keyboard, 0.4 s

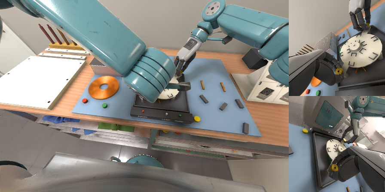R 170 310 360, 0 100 0, -83 0 -56, 21, tips 15 27 125, 24 64 126, 6 63 126. L -4 310 225, 0 100 0, 27 0 -96, 18, tips 15 -30 124, 24 -64 125, 6 -64 125. Base. Camera 390, 0 82 57, 100 0 0

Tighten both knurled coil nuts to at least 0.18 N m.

R> e23 x18 thumb 1 5 -1 index 0 -4 -1 middle 0 -3 0 L> a1 r1 w1 e16 x15
